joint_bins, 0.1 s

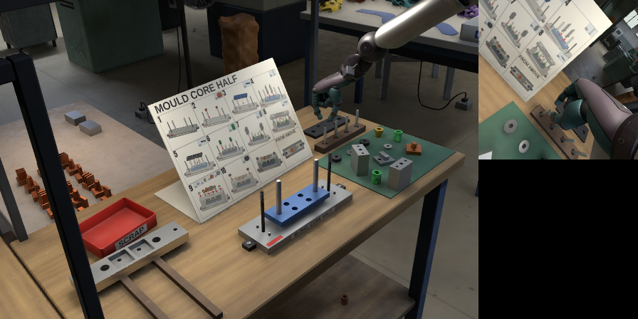R joints 24 77 40 68 -38 15 -18, 715 48 104, 0 1 -100, 86 51 0, 7, tips 15 31 124, 16 62 126, 6 44 74, -10 40 66, -22 39 60. Torso joints 880. Base. Camera -263 855 702, 76 -41 -50, -50 -87 -6

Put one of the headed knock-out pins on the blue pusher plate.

127 131 126 126 128 127 128 18 128 128 128 128 128 128 128 128 128 128 128 128 128 128 128 128 128 128 128
